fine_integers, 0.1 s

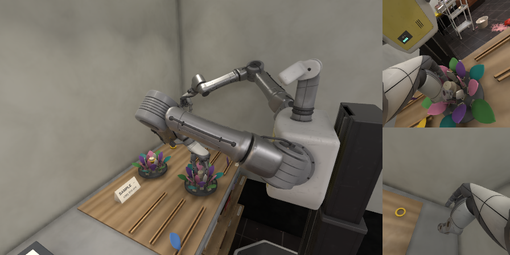R 726 -361 252, 0 0 -100, 96 -26 0, 34, tips 13 16 134, 16 86 135, 7 48 80, -11 44 71. L 432 40 94, 0 0 -100, 100 0 0, 14, tips 15 -31 134, 17 -73 135, 7 -49 68, -11 -47 60. Base. Camera 101 726 641, 44 -81 -38, -88 -47 -3
72564,-36117,25196,24946,19051,-11,3402,1297,1636,13401,1591,8558,13544,682,4757,7983,-1061,4375,7113,43165,3966,9446,22217,22194,84,1388,1529,-3074,13419,1667,-7299,13516,723,-4865,6795,-1067,-4695,6016,0,0,0

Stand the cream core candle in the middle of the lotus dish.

72550,-36126,25203,24948,19051,-13,3366,1265,1612,13374,1559,8517,13471,678,4752,7921,-1060,4374,7122,43164,3968,9466,22219,22195,83,1550,1534,-3004,13424,1661,-7355,13529,722,-4816,6840,-1065,-4621,6050,12,3,-1
